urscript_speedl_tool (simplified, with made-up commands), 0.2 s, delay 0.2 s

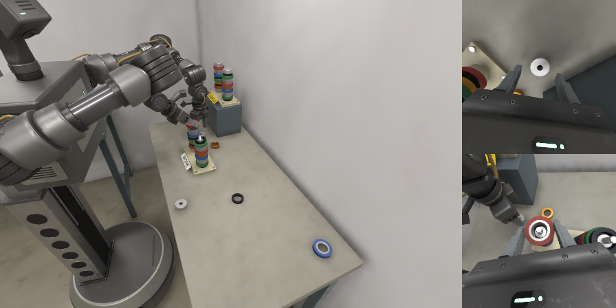R -170 493 854, 52 71 48, 67 0 -74, 57. L -153 615 995, 0 100 0, 43 0 90, 68. Base. Camera 667, 1 62 78, 100 -1 0

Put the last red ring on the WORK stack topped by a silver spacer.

right: speedl(in_tool([-0.020, -0.002, 0.021, 0.00, 0.00, 0.00]), a=5)
right: rq_move(146)
left: speedl(in_tool([0.002, 0.000, 0.059, 0.00, 0.00, 0.00]), a=5)
left: rq_move(113)
set_base([0.000, 0.000, 0.00])
